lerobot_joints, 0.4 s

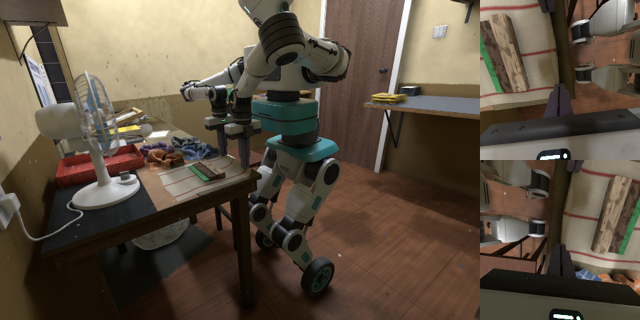R joints 69 37 -88 133 70 -94 5, 287 -111 782, 0 0 -100, 100 0 0, 2. L joints 103 19 -119 127 85 -63 16, 288 66 783, 0 0 -100, -100 0 0, 2. Torso joints 298. Base. Camera 714 744 1134, -47 -79 -38, -84 53 -6
{"right_j1.pos": 69.0, "right_j2.pos": 36.8, "right_j3.pos": -88.0, "right_j4.pos": 132.5, "right_j5.pos": 70.3, "right_j6.pos": -93.6, "right_j7.pos": 4.7, "right_grip.pos": 2, "left_j1.pos": 103.2, "left_j2.pos": 19.2, "left_j3.pos": -119.3, "left_j4.pos": 127.3, "left_j5.pos": 85.0, "left_j6.pos": -62.8, "left_j7.pos": 16.1, "left_grip.pos": 2, "t1.pos": 297.9, "forward.pos": 0.0, "left.pos": 0.0, "turn_left.pos": 0.0}

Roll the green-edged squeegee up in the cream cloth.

{"right_j1.pos": 73.0, "right_j2.pos": 36.6, "right_j3.pos": -83.7, "right_j4.pos": 130.8, "right_j5.pos": 77.2, "right_j6.pos": -96.1, "right_j7.pos": 2.6, "right_grip.pos": 2, "left_j1.pos": 106.7, "left_j2.pos": 21.5, "left_j3.pos": -115.4, "left_j4.pos": 125.7, "left_j5.pos": 92.3, "left_j6.pos": -65.7, "left_j7.pos": 9.9, "left_grip.pos": 2, "t1.pos": 298.1, "forward.pos": -0.2, "left.pos": 0.0, "turn_left.pos": 0.0}
